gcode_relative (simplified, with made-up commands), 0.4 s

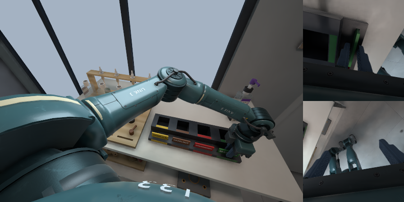R 339 -351 1151, 0 0 -100, -34 -94 0, 110. L 490 -49 843, 0 0 -100, -92 -40 0, 18. Base. Head 39 40. Camera 95 54 1333, 59 48 -65, 64 -77 0

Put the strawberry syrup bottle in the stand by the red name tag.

T2 G91 G1 X-0.2 Y4.7 Z26.7
